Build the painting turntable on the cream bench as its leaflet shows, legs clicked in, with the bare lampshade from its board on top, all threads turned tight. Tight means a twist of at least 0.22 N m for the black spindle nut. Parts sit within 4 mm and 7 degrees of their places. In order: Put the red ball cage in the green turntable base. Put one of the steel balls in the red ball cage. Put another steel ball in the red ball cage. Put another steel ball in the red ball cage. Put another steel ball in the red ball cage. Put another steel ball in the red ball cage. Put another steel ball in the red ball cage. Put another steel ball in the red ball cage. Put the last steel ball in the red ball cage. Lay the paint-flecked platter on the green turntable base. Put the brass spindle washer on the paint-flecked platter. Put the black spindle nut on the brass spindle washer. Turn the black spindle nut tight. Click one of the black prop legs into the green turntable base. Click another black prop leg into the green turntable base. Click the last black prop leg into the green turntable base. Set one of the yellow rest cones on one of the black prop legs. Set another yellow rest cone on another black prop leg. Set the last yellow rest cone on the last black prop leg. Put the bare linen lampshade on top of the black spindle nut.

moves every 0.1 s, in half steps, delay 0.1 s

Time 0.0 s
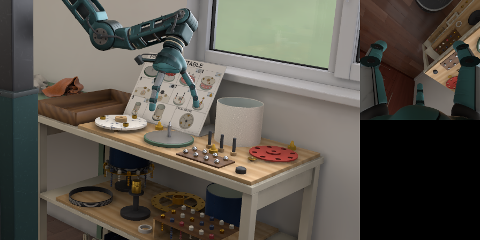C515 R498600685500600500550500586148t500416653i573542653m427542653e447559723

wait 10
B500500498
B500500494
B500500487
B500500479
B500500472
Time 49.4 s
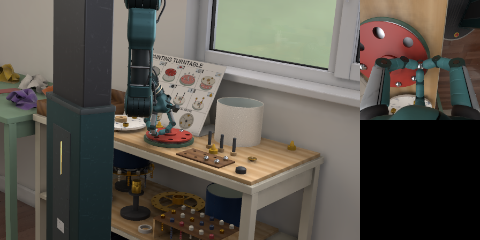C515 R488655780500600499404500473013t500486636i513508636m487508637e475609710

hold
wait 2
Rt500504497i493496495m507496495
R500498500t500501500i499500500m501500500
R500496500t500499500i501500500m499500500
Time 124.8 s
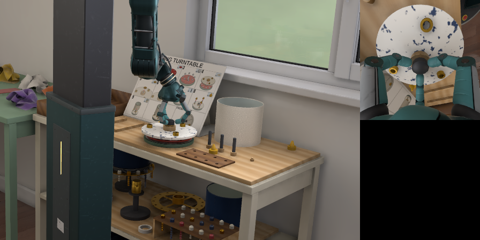C515 R499647793500600499401500483038t500472635i523513635m477513635e477581723

R500500500502386502500t500504501i499499502m502499501
R500500500502394502500t500506501i497498502m503498501
R500500500502404500500
R500500500502460500500t500501500i499499500m501499500
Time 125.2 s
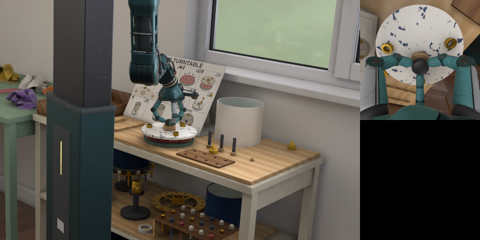C515 R499647793500600499443499418033t500476636i522513637m478513636e478584714

R500500500502532500500t500505496i491495494m509495494
R498502500500584500500t500511493i484491488m516491489
R500500500500606500500t500513492i483490488m517490488
R500498500500614500500t500511493i486492490m515492490
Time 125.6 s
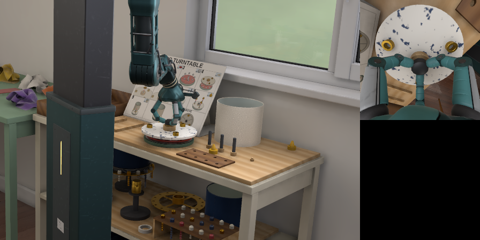C515 R499647793500600500430500428030t500477635i520511635m480512635e478583715

R500498500500616500500t500510494i487492491m513492491
R500498502500616500500t500509495i488493492m512493492
R500498502498616500500t500508495i489493493m512493493
R500498502498616500500t500505497i493496496m507496496
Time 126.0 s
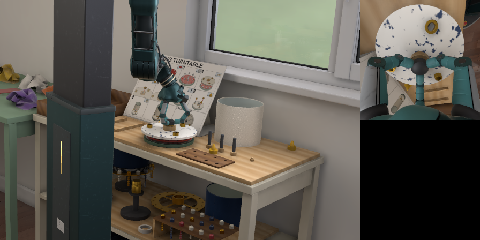C515 R499647793500600501401500513030t500477635i520511635m480512635e478578732

R500498502498616500500t500501499i498499499m501499499
R500498500498582500500t500499500i501500500m499500500
R500498500500496500500t500499500i501501500m499501500
R500500500500422502500t500498500i501501500m498501500
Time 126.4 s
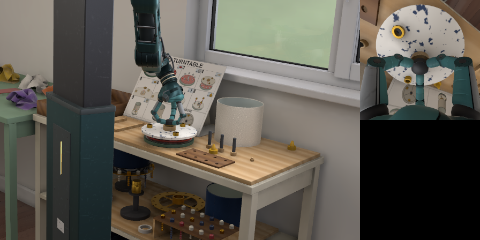C515 R499647793501600500429500570032t500476636i521512636m479512636e480574740

R500500500500388502500t500498500i502501500m498501500
R500500498500384500500t500497500m498501500
R500500498500384500500t500498500i501501499
R500500500500384500500i501501500
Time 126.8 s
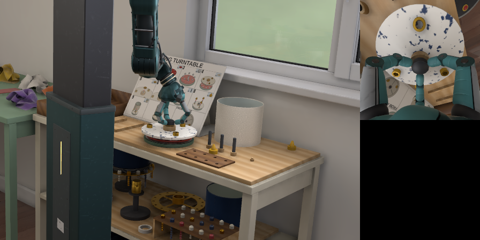C515 R499647793500600500400500500037t500473636i523513636m477513636e478580726

R500500500502384500500t500499500m499501500
R500502498502388500500t500505501i497498501m503498501
R500502498502396500500
R500500500502406500500
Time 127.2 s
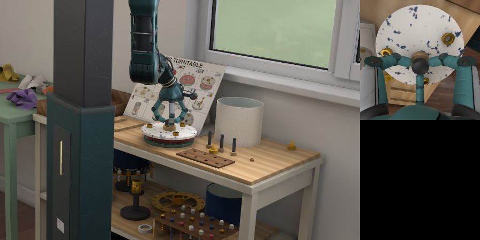C515 R499647793500600499432499427036t500474636i523513636m477513636e478583715

R500498500502438500500t500499500m504498500
R502500500t500504497i493496496m507496496
Rt500510493i485492490m514492490
Rt500512492i484490488m516491488
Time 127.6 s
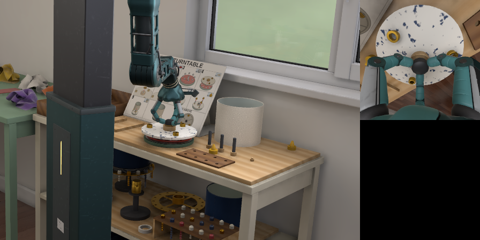C515 R499647793500600500462500407032t500475637i521512637m479512637e479584712

R500498500500504500500t500510494i486492490m514492490
R500498500500530502500i486492491
R500498500500560502500t500509495
R500498500500578500500
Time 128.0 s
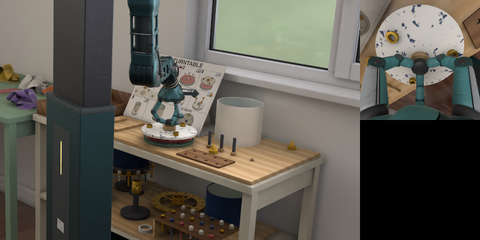C515 R499647793500600500455500411030t500477635i520512636m480512636e478584713

R500498500500582498500
R500498500500582500500
R500498500500582500500
R500498500500584500500
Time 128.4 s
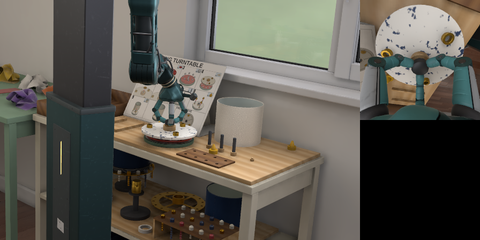C515 R499647793500600500414500449030t500477636i520512636m480512636e478583718

R500498500500580500500t500511494i484491489m516491489
R500498500500564500500t500512493i483490488m518490487
R500498502500544500500t500514492i481489486m520488485
R502498502500532500500m519489485
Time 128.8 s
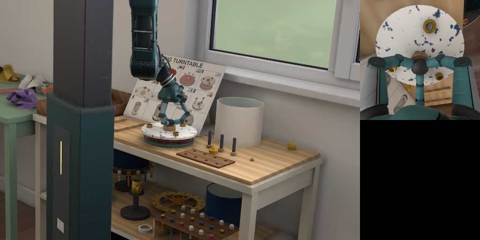C515 R499647793500600501400500501029t500477636i520511636m480512636e477580727

R502498502500528500500
R502498502500528500500
R500498500500530502500
R500500500500494500500
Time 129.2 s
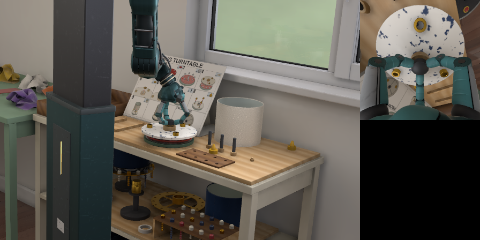C515 R499647793501600500402501521029t500477636i520511636m480512636e478578732

hold
hold
hold
hold
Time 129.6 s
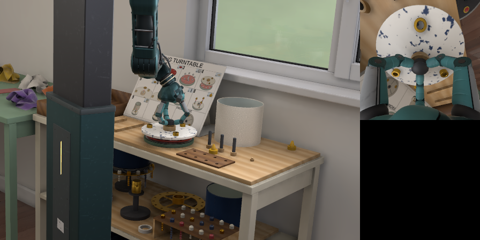C515 R499647793501600500402501518029t500477636i520512636m480512636e478578731

Rt500510494i486492490m514491490
Rt500503499i495497498m505497498
Rt500499500i500500501m499500500
Rt500498500i501501500
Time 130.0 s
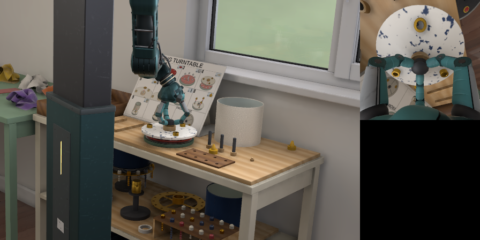C515 R499647793501600500402501518032t500476636i521512637m479512636e478578731

R500500500t500498500i502501500m498501500
Rt500498499i502501499
Rt500496500i503502500m497502500
Rt500497500
hold
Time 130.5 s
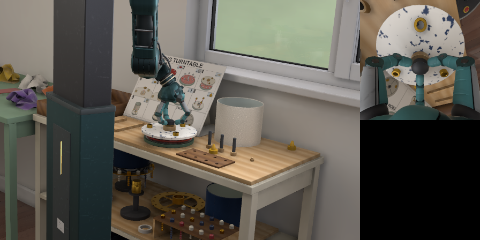C515 R499647793501600500402501518038t500473636i523513636m477513636e478579731

hold
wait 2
R500494500
R500476500
R504460498t500505500i497498500m503498500
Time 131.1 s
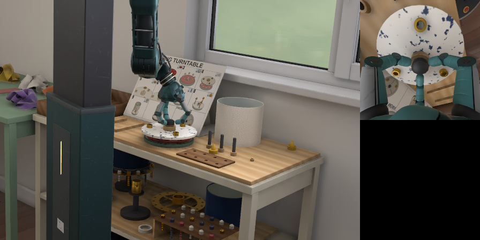C515 R499645793501600500402501518040t500472636i524514636m475514636e478579731

R521460491t500506500i492496500m508496500
R543470483i496498500m509495500
R572486470t500503500i496497500m504498500
R597500462t500502500i496498500m503498500
